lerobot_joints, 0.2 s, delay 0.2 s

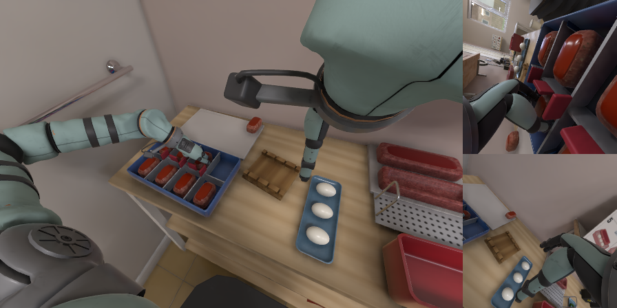R joints 142 45 -83 121 -113 100 -105, 342 23 302, 0 0 -100, 100 0 0, 81, tips 13 -10 103, 18 89 104, 3 90 105. L joints 28 90 -36 112 -73 50 76, 436 319 32, 40 -3 -92, 6 100 -1, 21, tips 13 -15 104, 13 -60 105, 5 -37 54. Torso joints 238. Base. Head 26 41. Camera 137 39 491, 59 33 -74, 43 -90 -6
{"right_j1.pos": 141.5, "right_j2.pos": 44.6, "right_j3.pos": -83.1, "right_j4.pos": 120.9, "right_j5.pos": -112.6, "right_j6.pos": 100.5, "right_j7.pos": -104.6, "right_grip.pos": 100, "right_thumb_x.pos": 12.6, "right_thumb_y.pos": -10.3, "right_thumb_z.pos": 103.3, "right_index_x.pos": 17.8, "right_index_y.pos": 89.0, "right_index_z.pos": 104.3, "right_middle_x.pos": 3.4, "right_middle_y.pos": 89.6, "right_middle_z.pos": 105.3, "left_j1.pos": 28.2, "left_j2.pos": 90.0, "left_j3.pos": -35.7, "left_j4.pos": 111.6, "left_j5.pos": -72.7, "left_j6.pos": 49.7, "left_j7.pos": 76.0, "left_grip.pos": 26, "left_thumb_x.pos": 12.9, "left_thumb_y.pos": -15.0, "left_thumb_z.pos": 104.4, "left_index_x.pos": 13.1, "left_index_y.pos": -60.3, "left_index_z.pos": 105.0, "left_middle_x.pos": 5.3, "left_middle_y.pos": -37.2, "left_middle_z.pos": 54.1, "t1.pos": 237.7, "forward.pos": 0.0, "left.pos": 0.0, "turn_left.pos": 0.0, "pan.pos": 25.9, "tilt.pos": 41.0}

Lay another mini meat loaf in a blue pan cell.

{"right_j1.pos": 141.5, "right_j2.pos": 44.5, "right_j3.pos": -83.1, "right_j4.pos": 120.9, "right_j5.pos": -112.6, "right_j6.pos": 100.5, "right_j7.pos": -104.6, "right_grip.pos": 100, "right_thumb_x.pos": 12.6, "right_thumb_y.pos": -10.3, "right_thumb_z.pos": 103.3, "right_index_x.pos": 17.8, "right_index_y.pos": 89.0, "right_index_z.pos": 104.3, "right_middle_x.pos": 3.4, "right_middle_y.pos": 89.6, "right_middle_z.pos": 105.3, "left_j1.pos": 28.3, "left_j2.pos": 89.8, "left_j3.pos": -35.8, "left_j4.pos": 111.4, "left_j5.pos": -72.8, "left_j6.pos": 49.8, "left_j7.pos": 76.0, "left_grip.pos": 30, "left_thumb_x.pos": 12.8, "left_thumb_y.pos": -12.7, "left_thumb_z.pos": 104.6, "left_index_x.pos": 13.0, "left_index_y.pos": -61.6, "left_index_z.pos": 105.2, "left_middle_x.pos": 5.3, "left_middle_y.pos": -37.3, "left_middle_z.pos": 54.0, "t1.pos": 237.7, "forward.pos": -0.1, "left.pos": 0.0, "turn_left.pos": 0.0, "pan.pos": 25.9, "tilt.pos": 40.9}
